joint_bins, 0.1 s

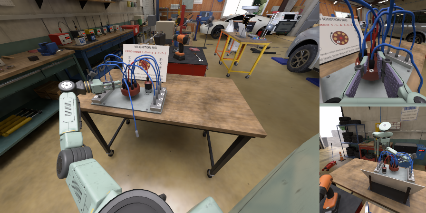R joints -31 69 41 58 61 83 63, 896 -100 1003, 9 -98 -16, -100 -9 2, 23. Torso joints 612. Base. Head -29 41. Camera 230 -40 1349, 66 -36 -66, -48 -88 0

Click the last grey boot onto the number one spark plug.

118 122 129 144 129 127 120 49 128 128 128 128 128 128
